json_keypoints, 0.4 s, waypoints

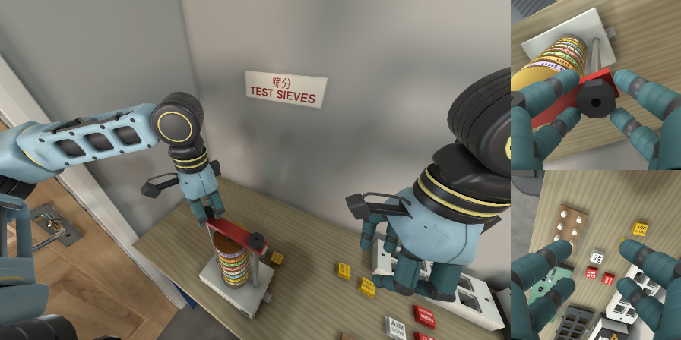R 302 -138 335, 0 -1 -100, 99 11 0, 37, tips 19 -26 131, 19 26 131, -19 26 131, -19 -26 131. L 354 199 284, 0 0 -100, 64 77 0, 26, tips 19 22 131, 19 -21 131, -19 -21 131, -19 21 131. Base. Camera 137 22 601, 77 20 -61, 25 -97 0
{"right": {"points": [302.1, -137.3, 455.3, 273.9, -141.1, 335.3, 330.1, -134.7, 335.2], "thumb": [18.5, -26.4, 131.3], "index": [18.6, 26.3, 130.8], "middle": [-18.6, 26.4, 131.1], "ring": [-18.6, -26.4, 131.2]}, "left": {"points": [354.2, 199.2, 403.8, 368.5, 216.8, 283.8, 338.9, 181.4, 283.9], "thumb": [18.8, 21.7, 131.3], "index": [18.6, -20.7, 130.9], "middle": [-18.6, -21.1, 131.3], "ring": [-18.6, 20.7, 130.9]}, "base": [0.0, 0.0, 0.000]}

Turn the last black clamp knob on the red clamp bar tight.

{"right": {"points": [302.1, -138.1, 455.2, 274.0, -140.8, 335.2, 330.1, -134.4, 335.2], "thumb": [18.5, -26.6, 131.5], "index": [18.6, 27.0, 131.0], "middle": [-18.6, 26.7, 131.3], "ring": [-18.6, -26.9, 130.9]}, "left": {"points": [353.9, 199.6, 404.2, 346.7, 221.8, 284.1, 360.5, 176.8, 284.2], "thumb": [18.8, 21.6, 131.3], "index": [18.6, -21.7, 130.9], "middle": [-18.6, -20.9, 131.4], "ring": [-18.6, 20.9, 131.0]}, "base": [0.1, 0.2, 0.000]}
